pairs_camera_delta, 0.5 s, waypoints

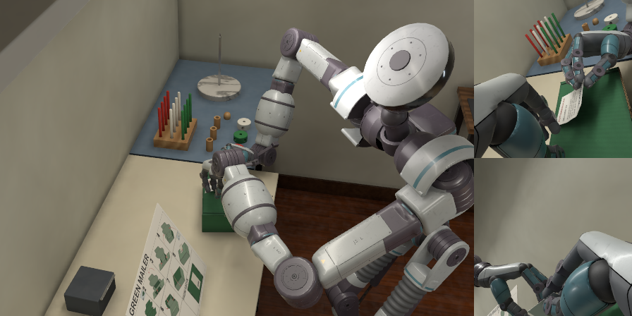R -29 40 2107, -22 58 -78, -82 -54 -18, 0, tips 22 48 152, 30 64 155, 6 66 154. L -77 111 2022, -6 77 64, 49 58 -65, 19, tips 21 -39 153, 30 -78 155, 6 -78 154. Base. Camera 2243, 3 -80 -60

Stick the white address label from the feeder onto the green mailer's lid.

R: position x=+5 y=+16 z=+13 rotation rx=-2.6 ry=+7.3 rz=-6.3 grip=+1 thumb thumb_x=+2 thumb_y=+8 thumb_z=-3 index index_x=+0 index_y=-6 index_z=-2 middle middle_x=+0 middle_y=-2 middle_z=-1 | L: position x=-5 y=-11 z=+28 rotation rx=+0.1 ry=-0.1 rz=+0.1 grip=-1 thumb thumb_x=+0 thumb_y=+0 thumb_z=+0 index index_x=+0 index_y=+0 index_z=+0 middle middle_x=+0 middle_y=+0 middle_z=+0 | base forward=+0 left=+0 turn_left=+0.0
